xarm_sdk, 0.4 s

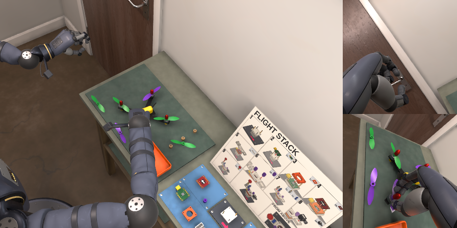R 568 -69 63, 0 0 -100, 57 82 0, 17, tips 15 31 125, 24 62 126, 7 63 126, -10 41 63, -22 40 56. L 599 272 210, 80 -10 -58, -58 7 -81, 11, tips 17 -28 107, 18 -65 107, 6 -44 74, -10 -40 66, -21 -39 60. Camera 176 -637 1246, 39 38 -84, 76 -64 6
right.set_servo_cartesian([568.1, -68.7, 62.6, 180.0, 0.1, 145.3])
right.set_gripper_position(147)
right.move_thumb(15.1, 31.0, 124.7)
right.move_index(23.7, 62.4, 125.6)
right.move_middle(6.6, 62.8, 125.8)
right.move_ring(-9.8, 41.3, 63.1)
right.move_little(-22.0, 39.8, 56.3)
left.set_servo_cartesian([599.1, 271.5, 209.6, -125.8, -0.1, -97.1])
left.set_gripper_position(96)
left.move_thumb(17.1, -28.4, 106.7)
left.move_index(17.5, -64.9, 107.5)
left.move_middle(6.5, -43.5, 74.0)
left.move_ring(-9.7, -40.0, 66.2)
left.move_little(-21.4, -39.5, 59.6)

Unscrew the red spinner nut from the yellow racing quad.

right.set_servo_cartesian([568.1, -67.4, 62.3, 180.1, 0.1, 113.5])
right.set_gripper_position(148)
right.move_thumb(15.2, 30.7, 124.8)
right.move_index(23.6, 62.7, 125.7)
right.move_middle(6.6, 62.1, 125.7)
right.move_ring(-9.8, 41.1, 65.8)
right.move_little(-21.7, 39.5, 58.9)
left.set_servo_cartesian([599.3, 271.2, 209.5, -125.8, 0.0, -97.1])
left.set_gripper_position(99)
left.move_thumb(17.1, -28.3, 106.7)
left.move_index(17.4, -64.6, 107.5)
left.move_middle(6.5, -43.7, 74.2)
left.move_ring(-9.7, -40.1, 65.6)
left.move_little(-20.8, -39.6, 59.0)
